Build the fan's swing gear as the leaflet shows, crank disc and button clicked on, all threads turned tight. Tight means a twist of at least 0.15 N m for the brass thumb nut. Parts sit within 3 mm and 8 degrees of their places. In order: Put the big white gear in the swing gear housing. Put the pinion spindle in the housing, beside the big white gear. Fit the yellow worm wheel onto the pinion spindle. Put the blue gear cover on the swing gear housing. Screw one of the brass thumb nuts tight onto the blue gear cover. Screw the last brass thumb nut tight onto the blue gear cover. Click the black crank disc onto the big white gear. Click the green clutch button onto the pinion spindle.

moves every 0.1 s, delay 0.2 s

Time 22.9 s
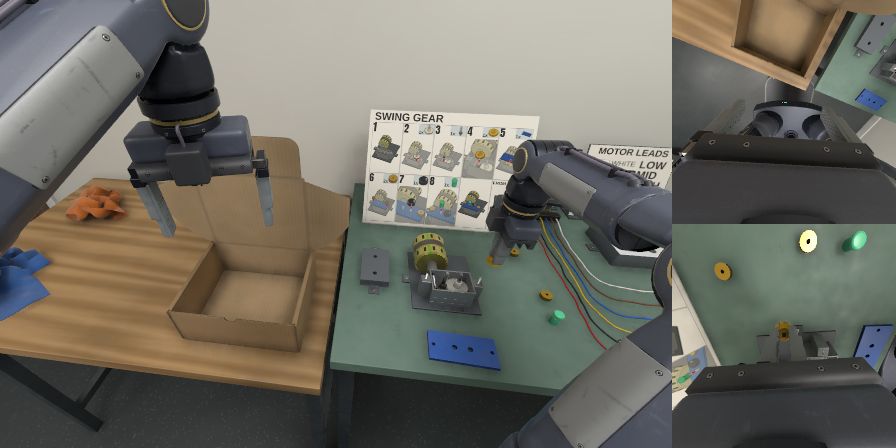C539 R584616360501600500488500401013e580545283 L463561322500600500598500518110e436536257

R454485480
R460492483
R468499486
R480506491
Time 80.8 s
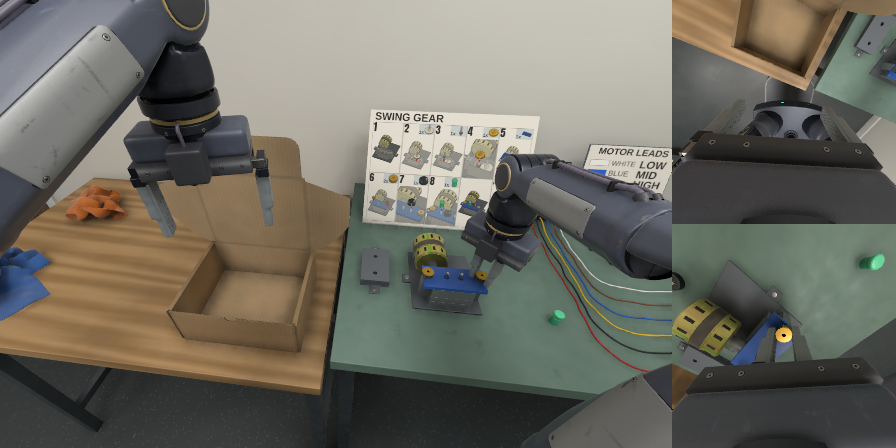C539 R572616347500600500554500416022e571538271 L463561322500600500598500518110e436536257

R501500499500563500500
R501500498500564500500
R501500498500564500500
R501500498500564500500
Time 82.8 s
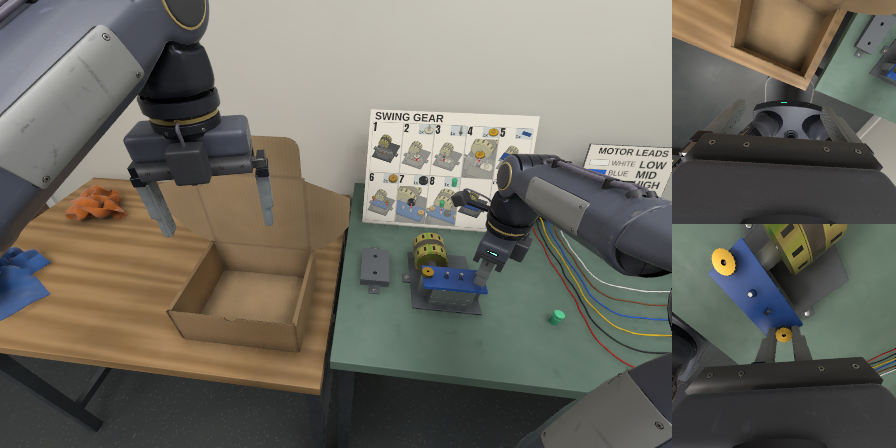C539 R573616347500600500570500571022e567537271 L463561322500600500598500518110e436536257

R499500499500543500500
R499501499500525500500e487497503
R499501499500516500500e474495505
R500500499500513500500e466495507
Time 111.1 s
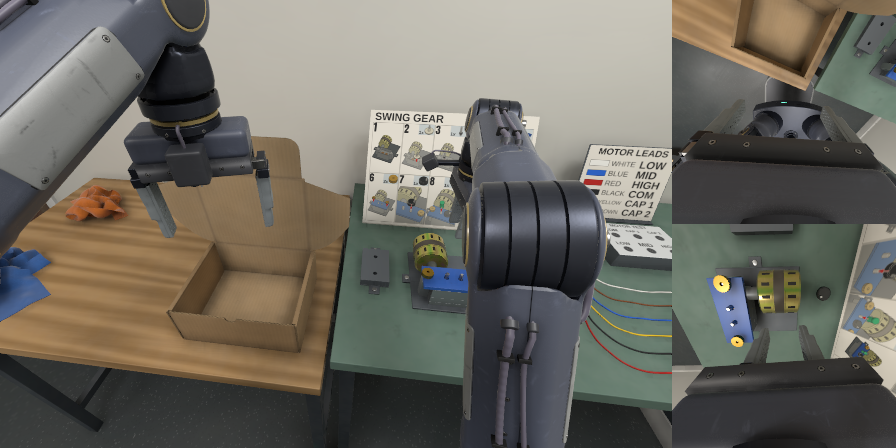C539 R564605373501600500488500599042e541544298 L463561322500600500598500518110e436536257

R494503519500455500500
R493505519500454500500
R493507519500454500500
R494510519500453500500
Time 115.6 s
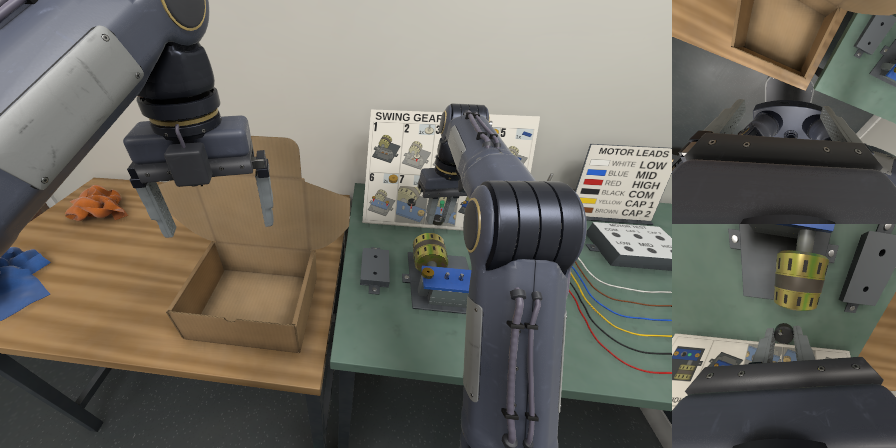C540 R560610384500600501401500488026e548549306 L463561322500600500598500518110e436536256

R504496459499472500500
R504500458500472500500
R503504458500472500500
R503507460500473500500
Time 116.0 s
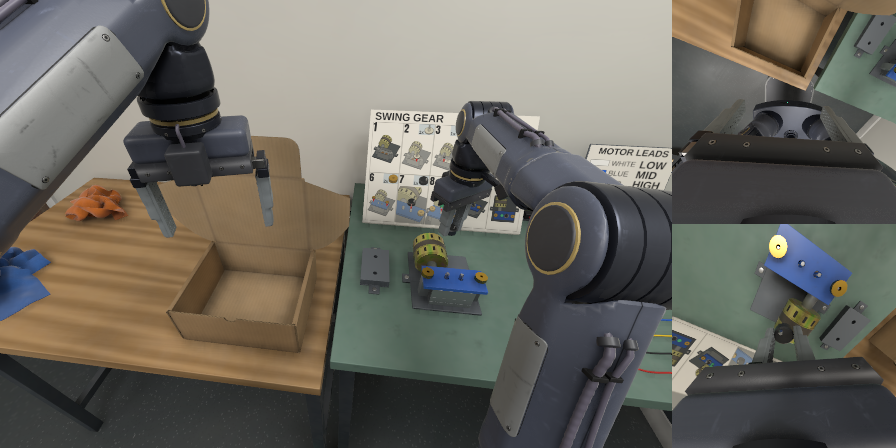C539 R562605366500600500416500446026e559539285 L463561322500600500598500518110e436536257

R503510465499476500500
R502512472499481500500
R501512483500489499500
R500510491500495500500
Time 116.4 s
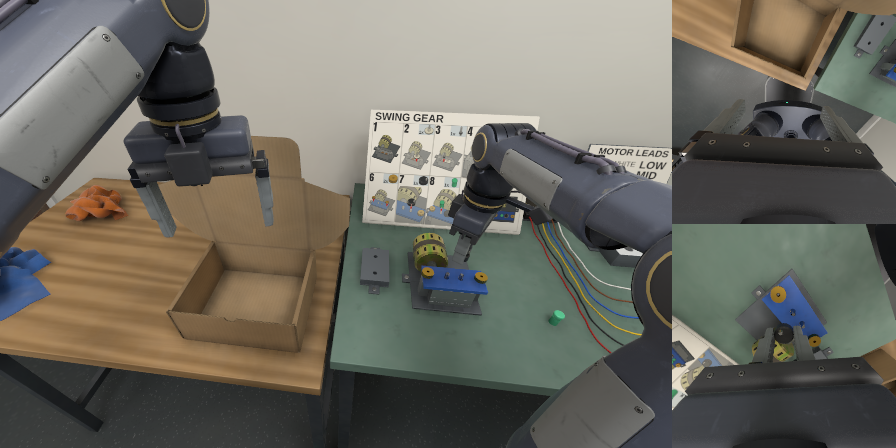C539 R563608352500600501438500422026e566538275 L463561322500600500598500518110e436536257

hold
R500501499500500500500
hold
hold
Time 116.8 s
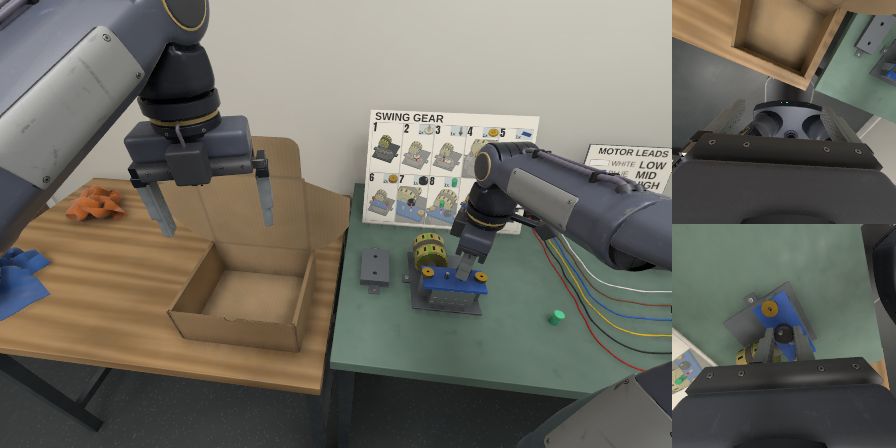C539 R563612348500600500447500415026e568538271 L463561322500600500598500518110e436536257

hold
R499501499500501500500
R500503499
R500504499500501500500
R500504499
R499504499
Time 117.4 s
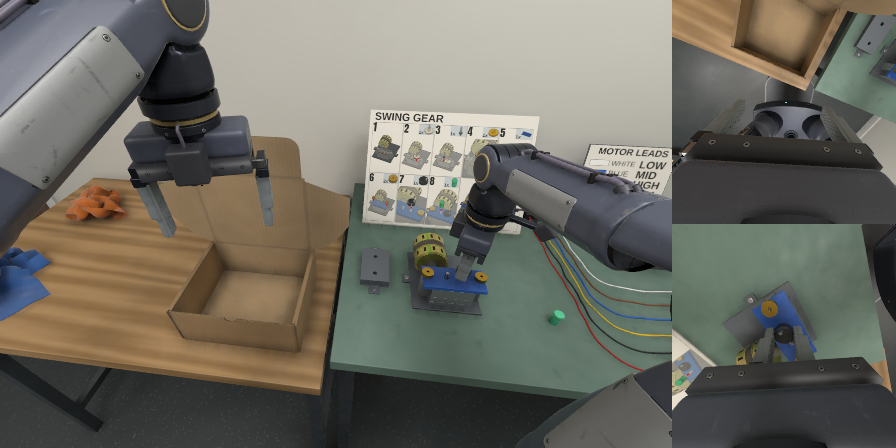C539 R563613348500600500446500416026e568538271 L463561322500600500598500518110e436536257

R499503499
R500503499
R500503499
hold
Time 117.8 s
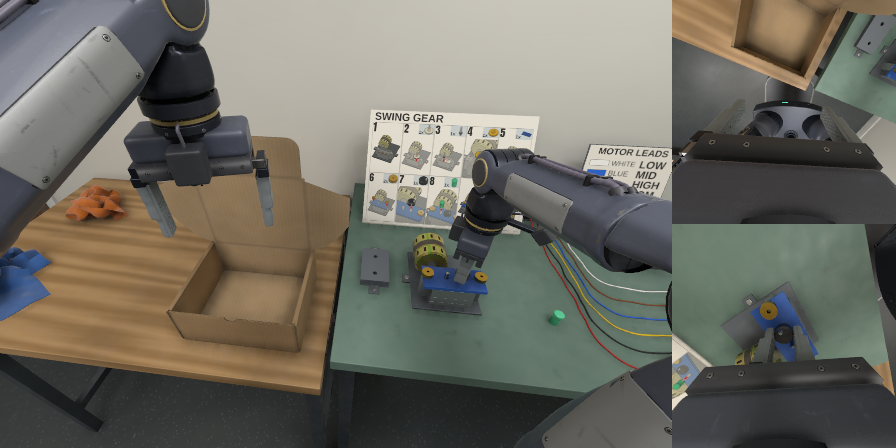C539 R563615348500600500446500416026e568538272 L463561322500600500598500518110e436536257

hold
hold
hold
R500503499
R500505499
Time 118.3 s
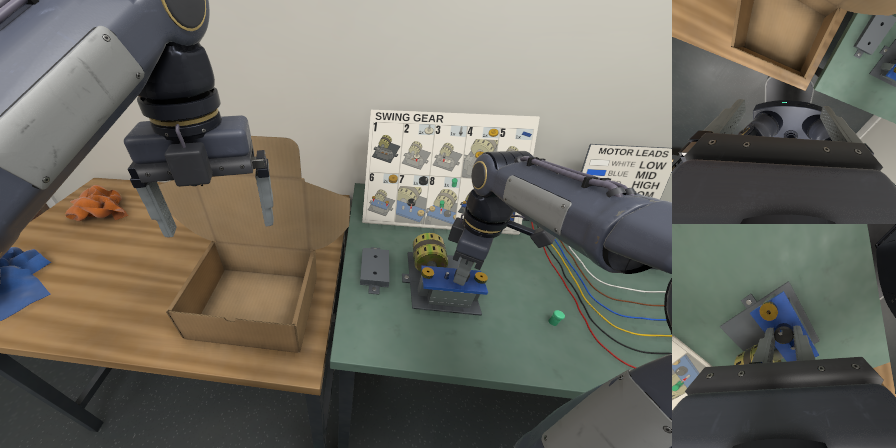C539 R563616348500600500446500416026e568538272 L463561322500600500598500518110e436536257

R500507498
R500510498
R500511498
R500512498
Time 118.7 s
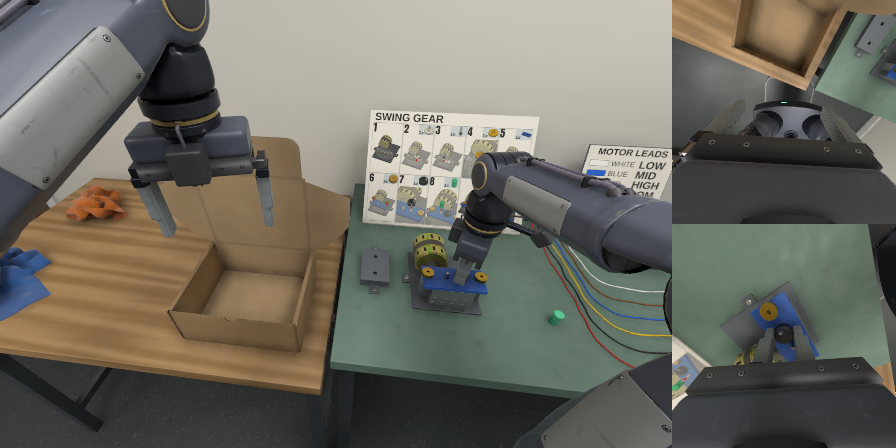C539 R563616348500600501446501416026e568538272 L463561322500600500598500518110e436536257

hold
hold
R500508498
R500504498
R500501498
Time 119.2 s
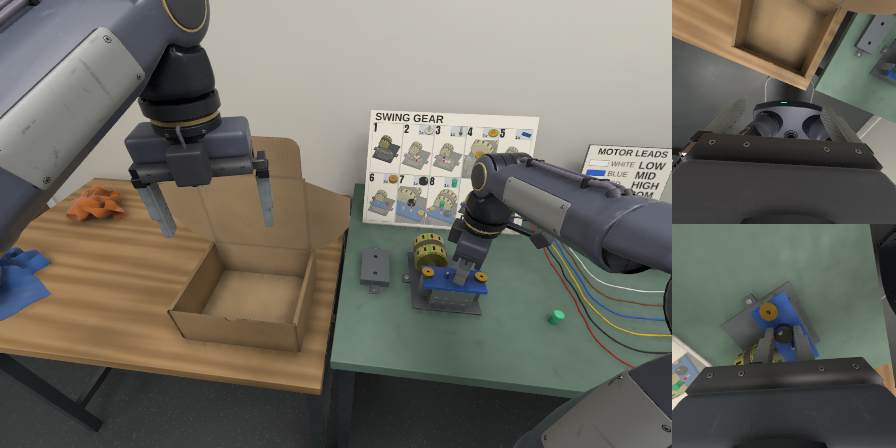C539 R563616348500600501446501416026e568538273 L463562322500600500598500518110e436536257

R500499498
R500498498
R500497498
hold
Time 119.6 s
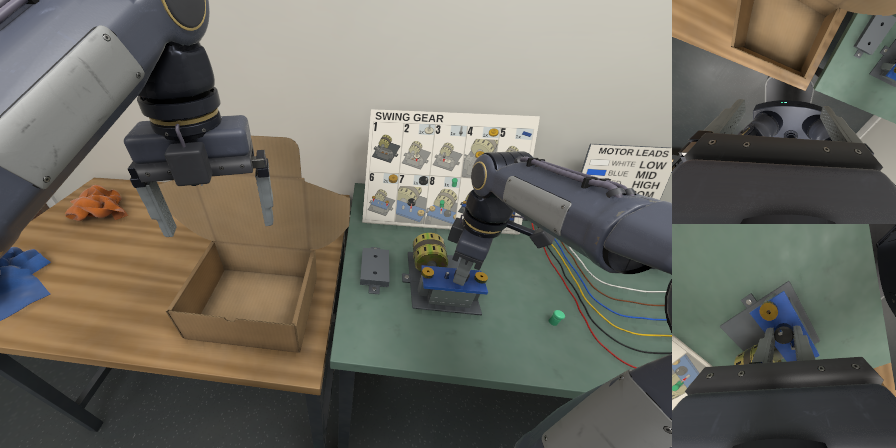C539 R563616348500600500446500416026e568538272 L463561322500600500598500518110e436536257

hold
R500498498500500500510
R500499498
hold
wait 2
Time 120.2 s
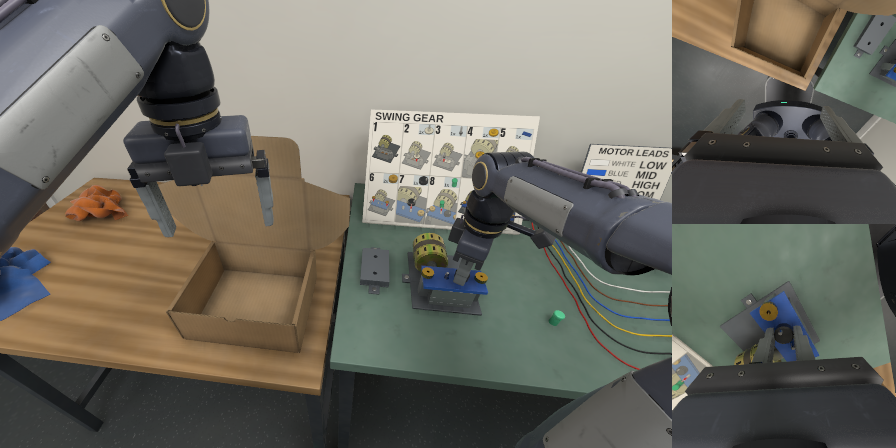C539 R563616348500600501446501416026e568538271 L463561322500600500598500518110e436536257

hold
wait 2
R500493499
R500486499
R502483499
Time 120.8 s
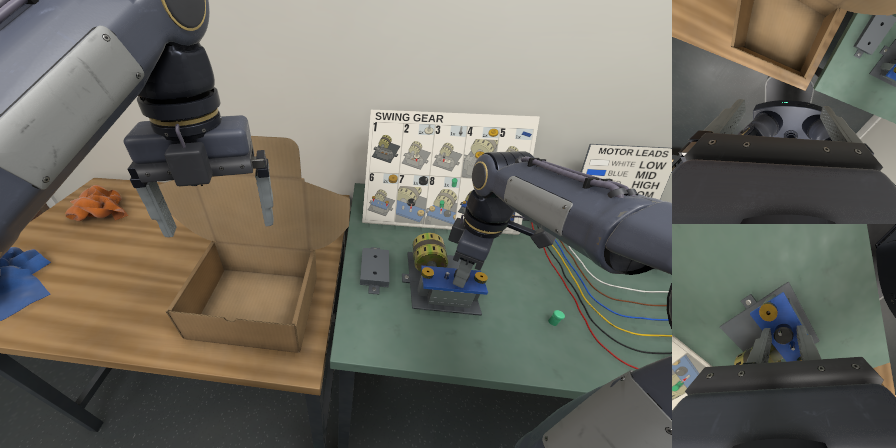C539 R563616348500600500446500416036e568538272 L463561322500600500598500518110e436536257

R506485497
R517490493499498500500
R530496489499496500500
R540501486500494500500
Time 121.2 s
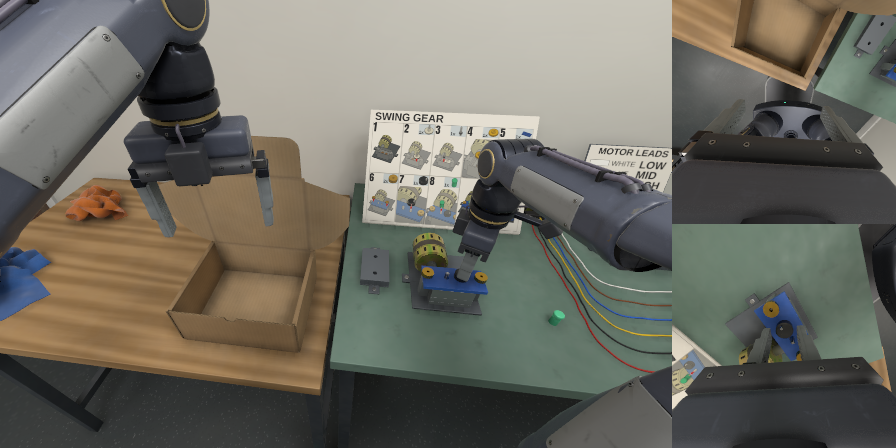C539 R564610347500600500446500416036e569538270 L463561322500600500598500518110e436536257

R546505483500493499500
R548508483500493499500
R549510483500494500500
R548511483500494500500
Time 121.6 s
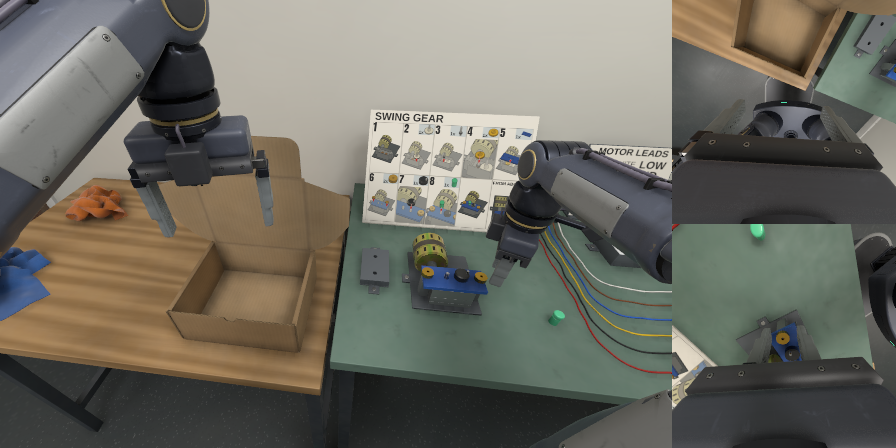C539 R579610342500600500452500412036e573538266 L463561322500600500598500518110e436536257

R544512484500494499500
R538514486500494499500
R531515489500496500500
R519514493500497500500
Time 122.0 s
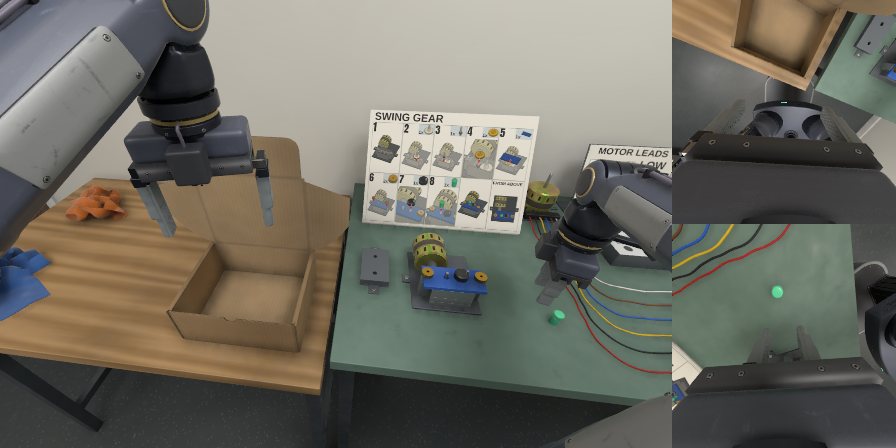C539 R599615336500600500460500408036e574538264 L463561322500600500598500518110e436536257

R508510496
R502506497
hold
hold
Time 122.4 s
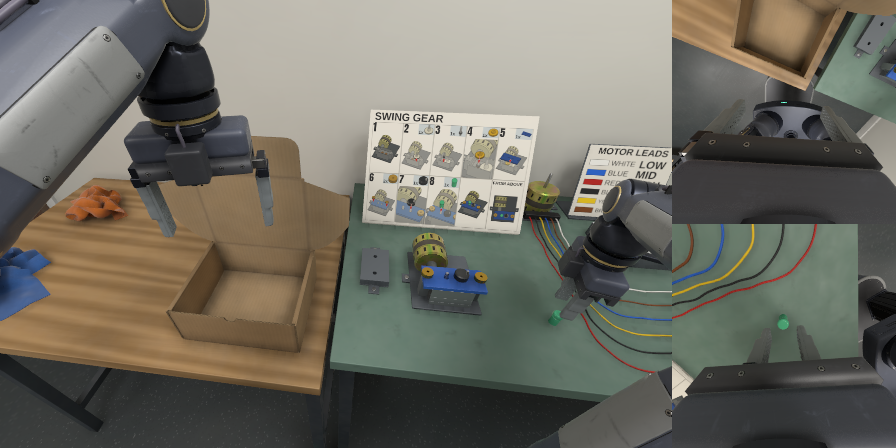C539 R608621333500600499465499406036e573538267 L463561322500600500598500518110e436536257

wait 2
R499503500
R500507500
R500512499
R500515499e495500509
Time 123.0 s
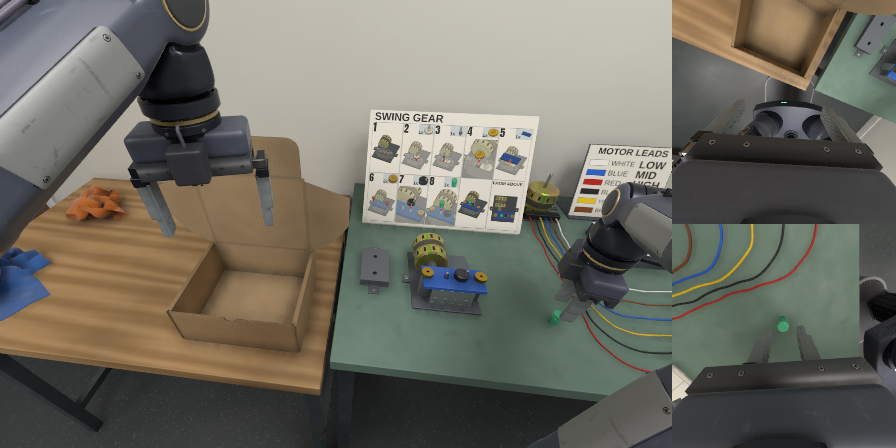C539 R608623333500600499465499406036e572538269 L463561322500600500598500518110e436536257

R500513499e495500508
R500508500e497500505
R500504499e499499502
Re499499501
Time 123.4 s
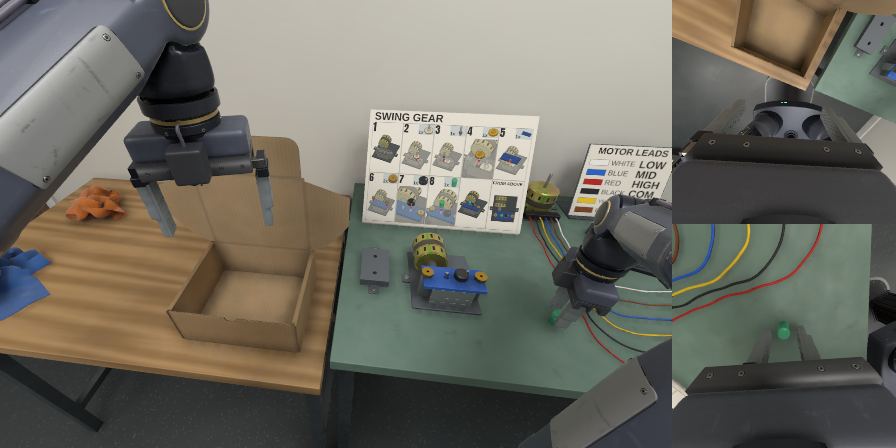C539 R609628333500600499465499406036e571539272 L463561322500600500598500518110e436536257

hold
hold
hold
R499499499501500500464
hold
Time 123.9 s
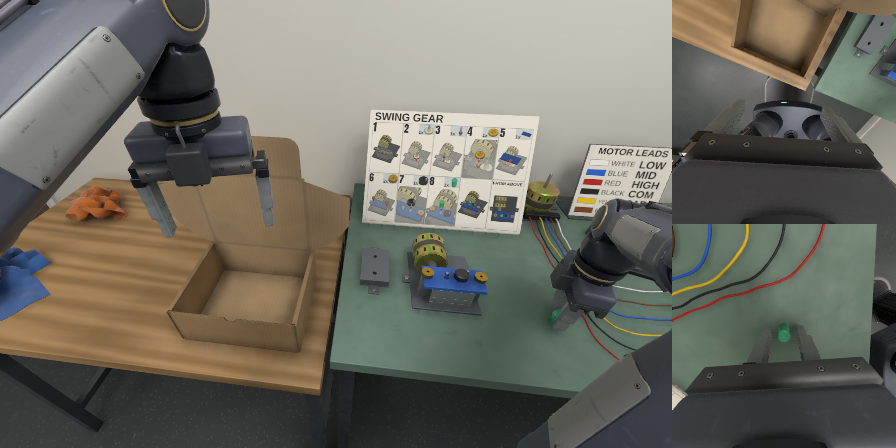C539 R609629333500600499465499406036e571539272 L463561322500600500598500518110e436536257

hold
hold
hold
hold
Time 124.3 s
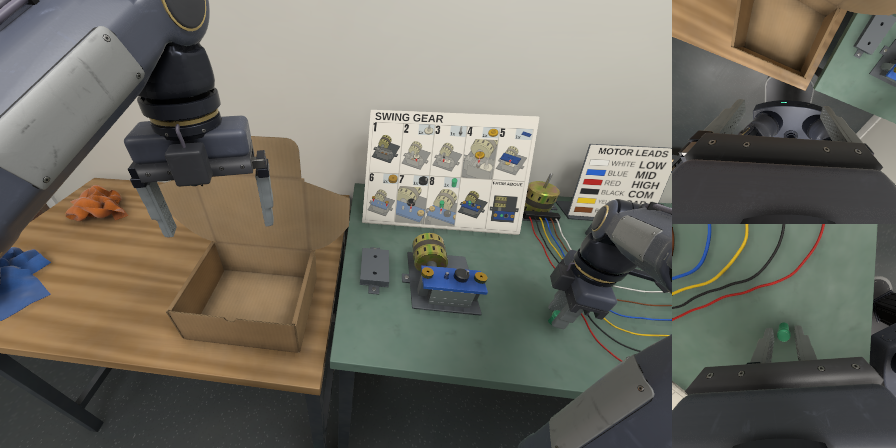C539 R608629333500600500465500406022e571539272 L463561322500600500598500518110e436536257

hold
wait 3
R499492499
R497484500
R487473503
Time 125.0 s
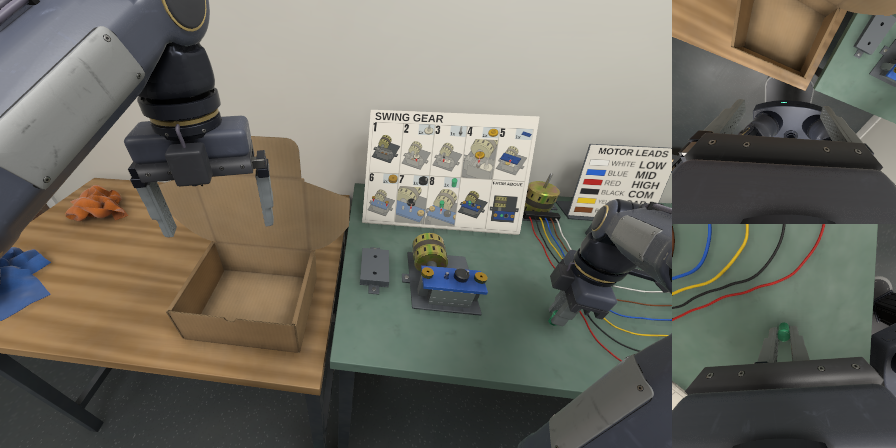C539 R608629333500600500465500406017e571539272 L463561322500600500598500518110e436536257

R475467506
R465466509
R459470511
R454473513
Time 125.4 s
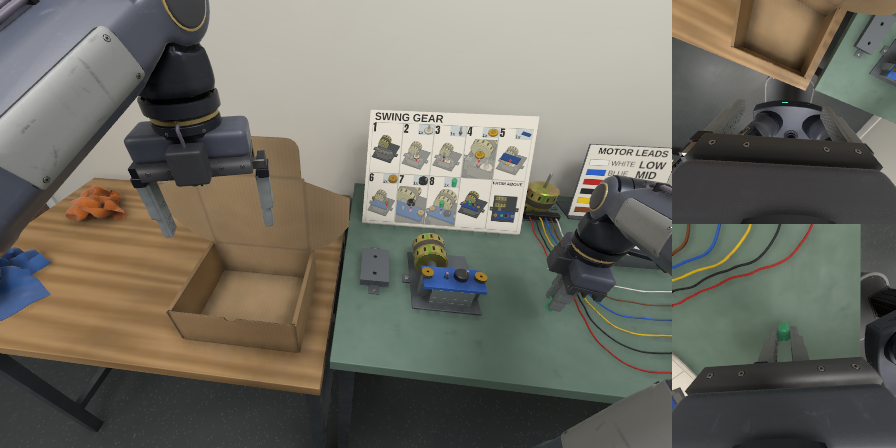C539 R600617336500600500465500406017e574538264 L463561322500600500598500518110e436536257

R452477513
R451481513
R450484514
R450489514
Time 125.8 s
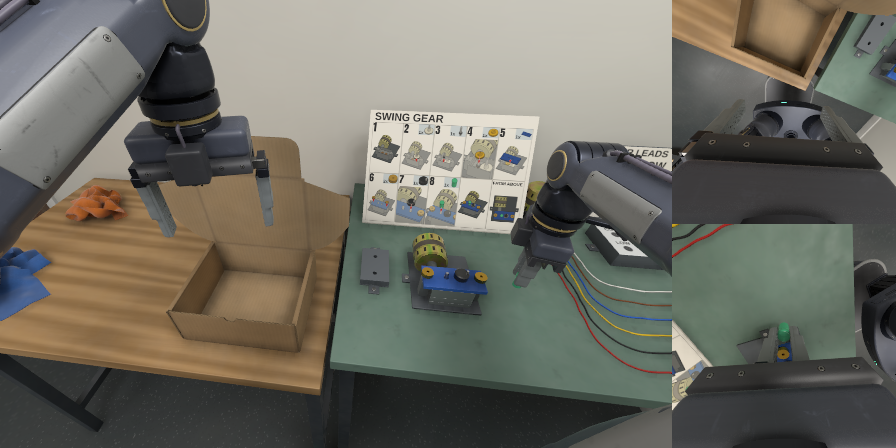C539 R580607342501600500465500406017e574538264 L463561322500600500598500518110e436536257

R451494513
R457501511
R467507509
R481511505
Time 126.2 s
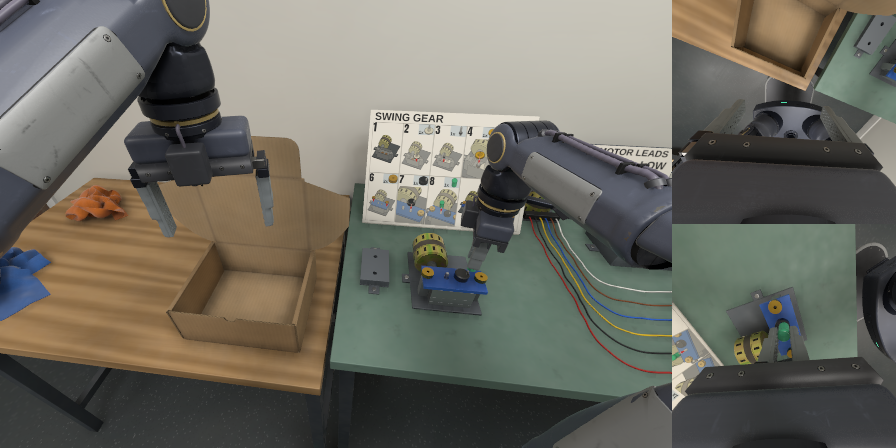C539 R561604347501600500465500406017e569538270 L463561322500600500598500518110e436536257

R492512501500500500500
R498508499
hold
hold
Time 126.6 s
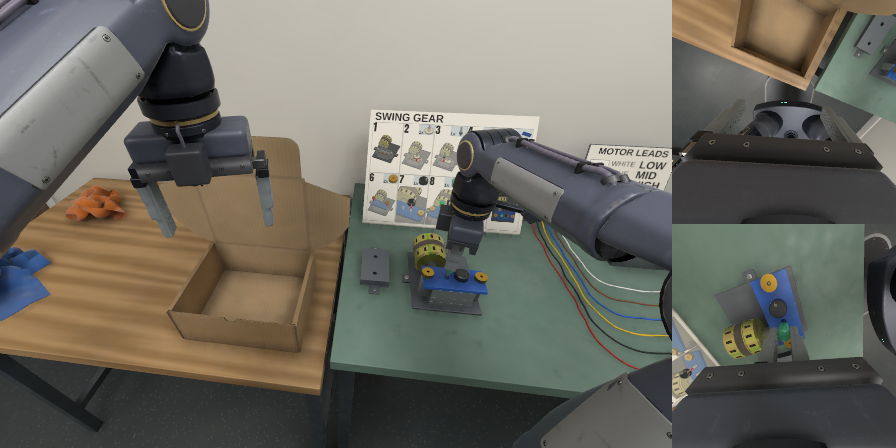C539 R556609349500600500465500406017e567537272 L463561322500600500598500518110e436536257

hold
R500500499
R501503499
R501505498
R500505498
R500505499
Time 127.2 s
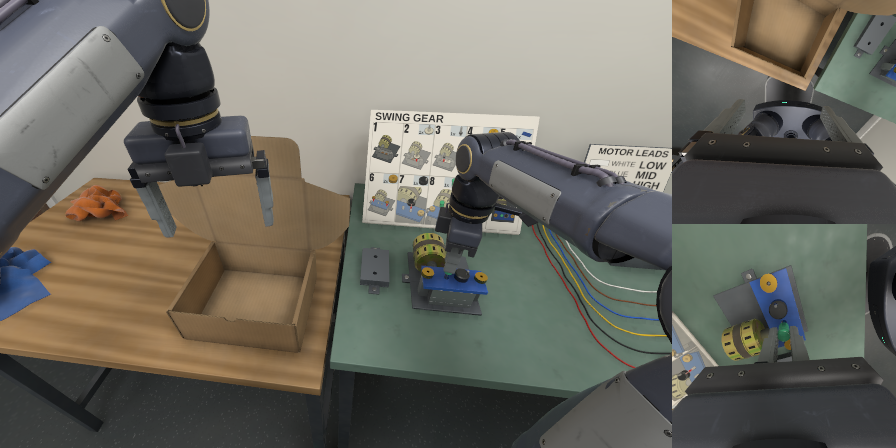C539 R556610349500600500465500406017e567537273 L463561322500600500598500518110e436536257

R500505500
R500504499
hold
R500499499
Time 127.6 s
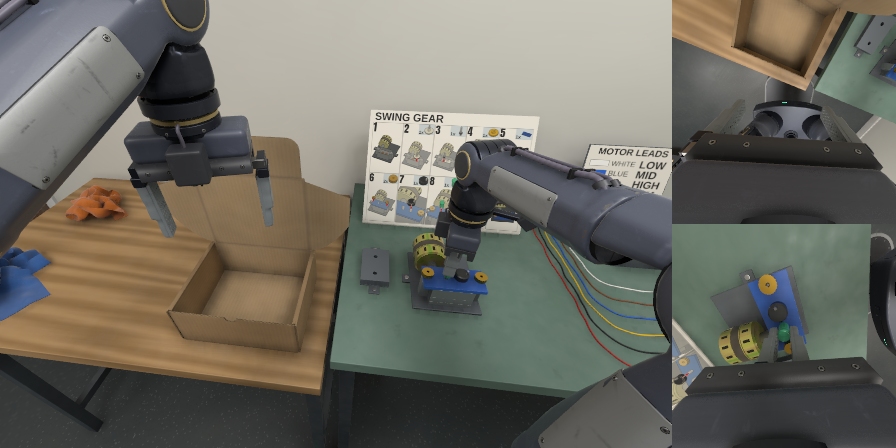C539 R556612349500600500465500406017e567537273 L463561322500600500598500518110e436536257

hold
hold
hold
hold
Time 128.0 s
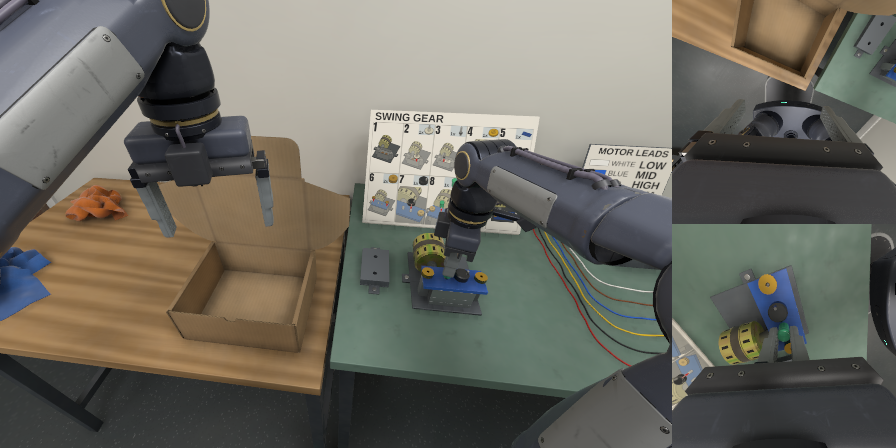C539 R556612349500600500465500406017e567537273 L463561322500600500598500518110e436536257

hold
R500502499
R500504499
R500507498
R500509499
R500511499
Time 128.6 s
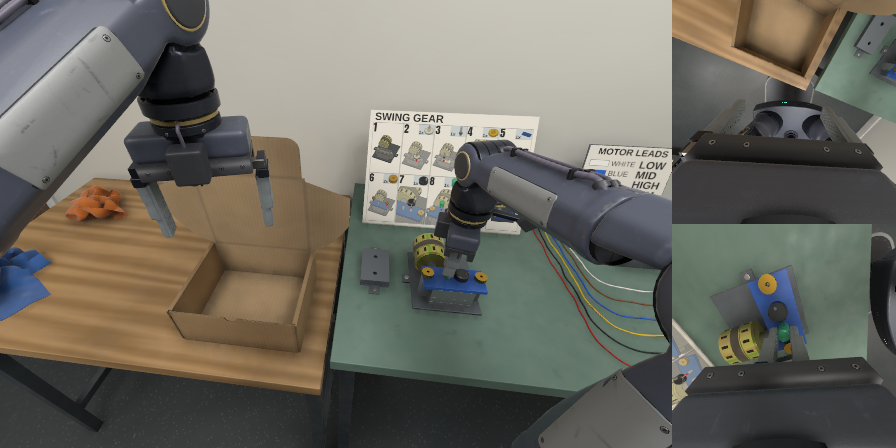C539 R556612349500600500465500406017e567537273 L463561322500600500598500518110e436536257

R500512499
hold
hold
R501507498
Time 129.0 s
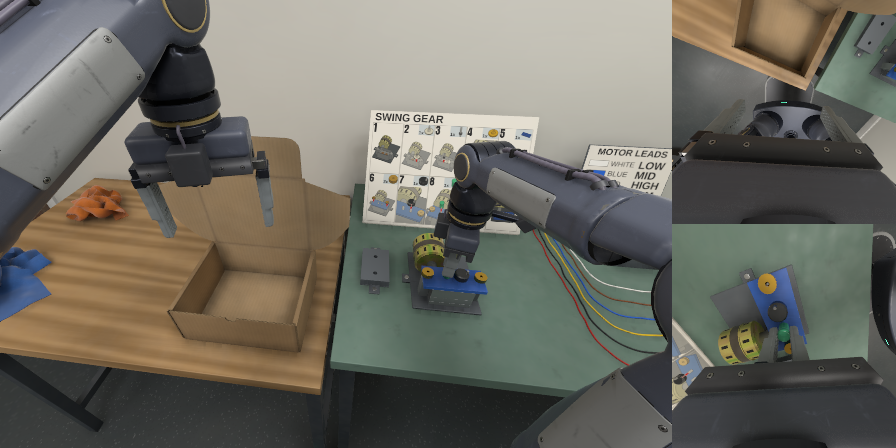C539 R556613350500600501465501406017e567537274 L463562322500600500598500518110e436536257

R501504498
R500501498
R500499498
R500498498
R500497498
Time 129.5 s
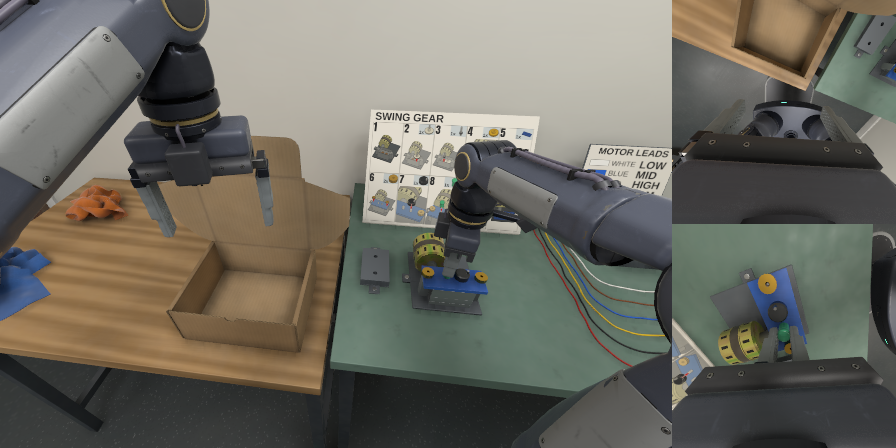C539 R556612349500600500465500406017e567537273 L463561322500600500598500518110e436536257

hold
hold
R500499499500500500511
hold
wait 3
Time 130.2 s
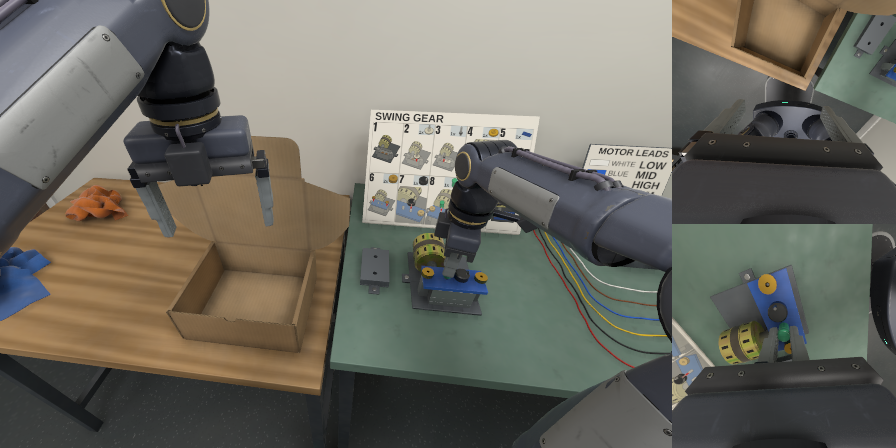C539 R556612349500600500465500406017e567537273 L463561322500600500598500518110e436536257

hold
hold
hold
R500492499
R499482498500500500533
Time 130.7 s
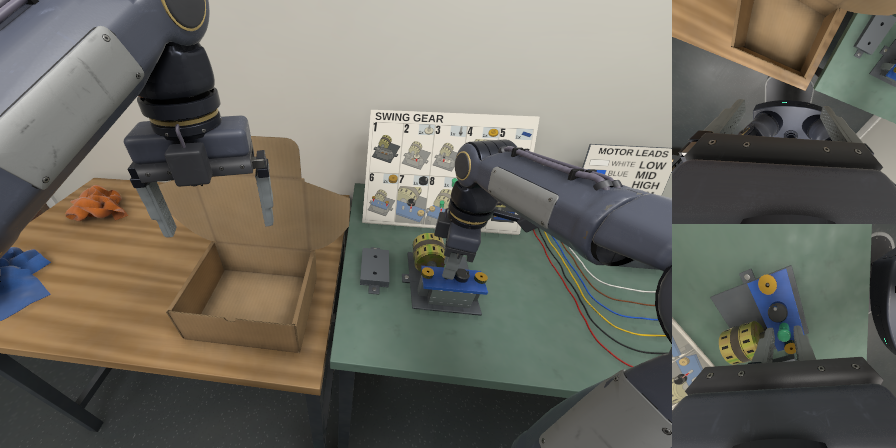C539 R556612349500600500465500406028e567537273 L463561322500600500598500518110e436536257

R499468495
R499458491
R498454482
R496455473
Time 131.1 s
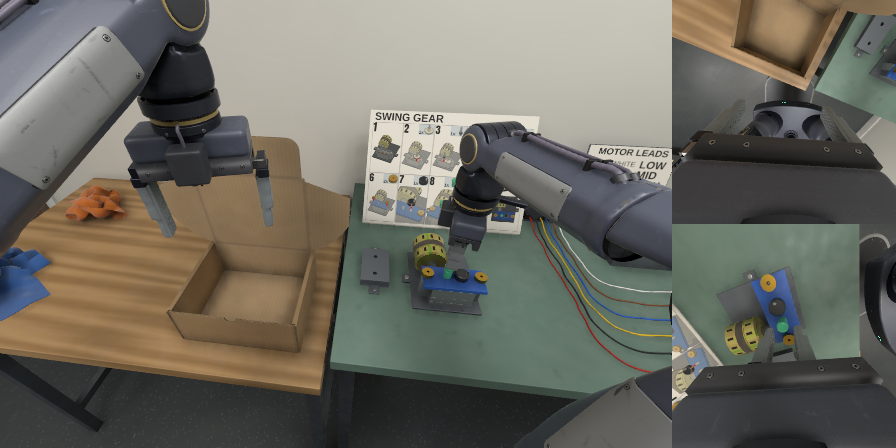C539 R556603348500600500465500406028e568537271 L463561322500600500598500518110e436536257

R495462468
R496471469499500500500
R497482476
R498489483
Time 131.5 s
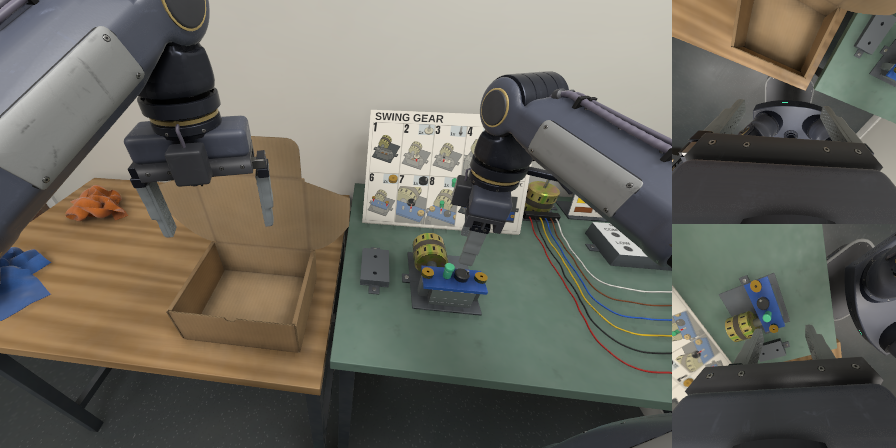C539 R554586337500600500465500406061e574538263 L463561322500600500598500518110e436536257

R499495490
hold
hold
hold
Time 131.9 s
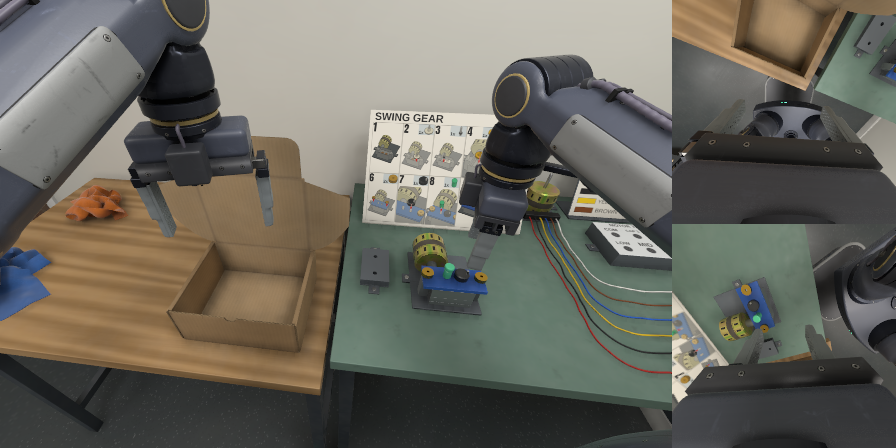C539 R554582332500600500465500406061e578540259 L463561322500600500598500518110e436536257

hold
hold
hold
hold
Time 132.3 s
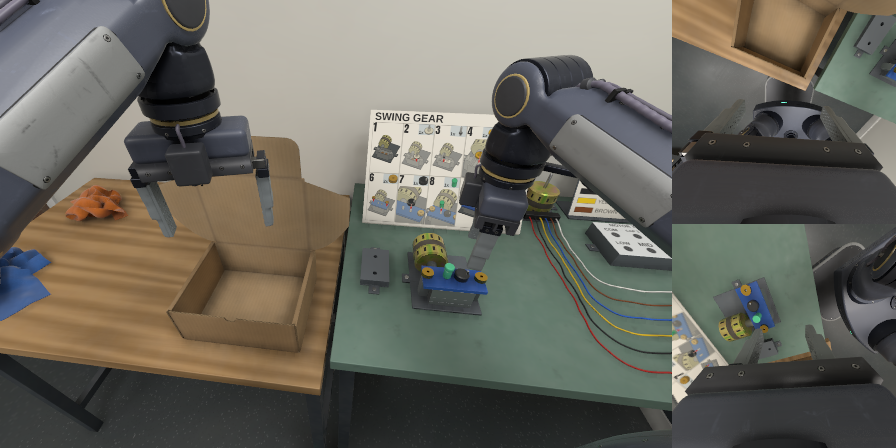C539 R554582332500600499465499406061e578540259 L463561322500600500598500518110e436536257

hold
hold
hold
hold
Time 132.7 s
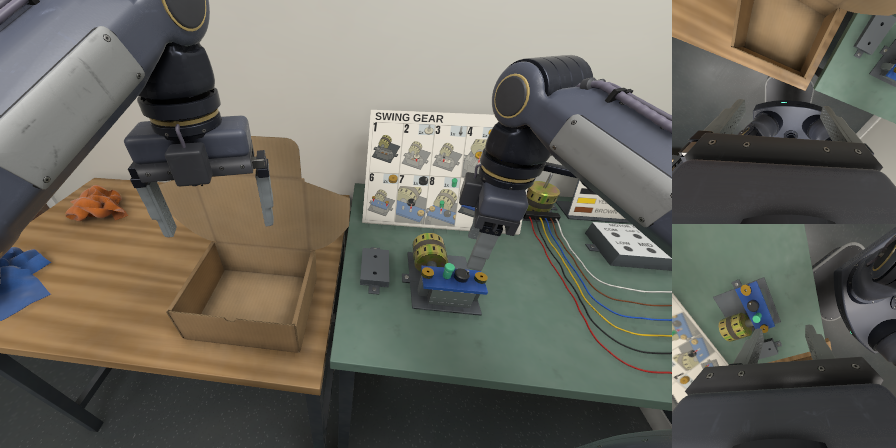C539 R554582332500600499465499406061e578540259 L463561322500600500598500518110e436536257

done
